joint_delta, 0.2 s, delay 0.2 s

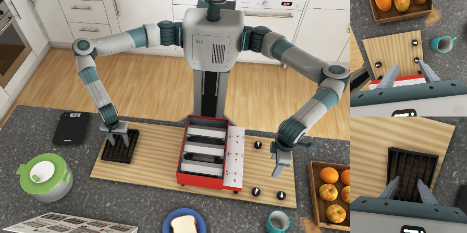R joints 105 58 -124 102 -86 69 37, 579 -412 960, -1 0 -100, 6 -100 0, 65. L joints 104 44 -99 82 -81 92 -52, 685 331 1122, 0 1 -100, 100 -1 0, 72. Torso joints 778. Base. Camera 1288 76 2193, -59 -15 -79, -18 98 -5

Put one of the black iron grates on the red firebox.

R511497505505508513505475 B500500500
